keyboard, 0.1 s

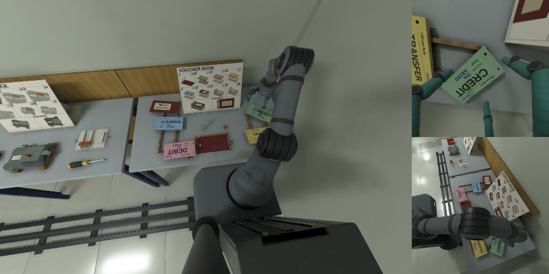R 358 735 635, 2 100 1, -86 1 51, 128. Base. Camera 808, 0 88 47, 100 0 0

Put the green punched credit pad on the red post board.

> f10
